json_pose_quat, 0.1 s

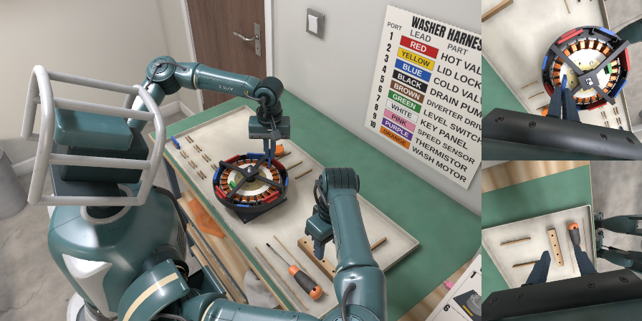R 407 -233 157, 0 1 -100, -100 -1 0, 46. L 487 97 165, -1 1 -100, -78 62 1, 5. Base. Camera 19 -561 878, 36 65 -67, 83 -55 -7
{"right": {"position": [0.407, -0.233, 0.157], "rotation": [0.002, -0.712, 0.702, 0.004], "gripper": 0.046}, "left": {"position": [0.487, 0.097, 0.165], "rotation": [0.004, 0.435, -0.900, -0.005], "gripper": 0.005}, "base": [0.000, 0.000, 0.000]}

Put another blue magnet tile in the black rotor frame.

{"right": {"position": [0.407, -0.233, 0.156]}, "left": {"position": [0.497, 0.057, 0.155], "rotation": [0.001, 0.396, -0.918, -0.001], "gripper": 0.000}}
